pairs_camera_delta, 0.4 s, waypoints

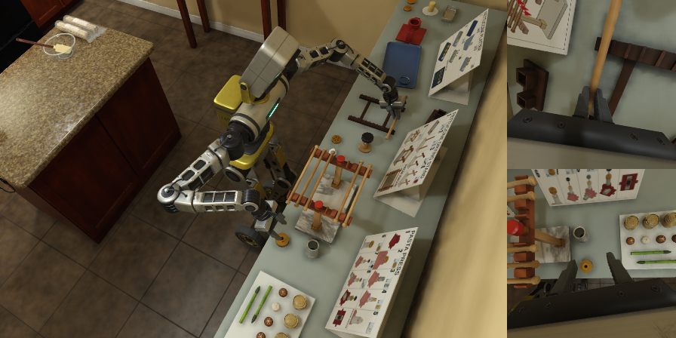R 99 224 1400, 52 57 64, -33 82 -47, 55. L 716 -262 1903, 44 63 64, -76 -12 64, 10. Base. Camera 1572, -10 -53 -84

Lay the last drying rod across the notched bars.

R: position x=+0 y=+0 z=+0 | L: position x=-24 y=-70 z=-138 rotation rx=+0.0 ry=-0.1 rz=-0.5 grip=-10 | base forward=+0 left=+0 turn_left=+0.0
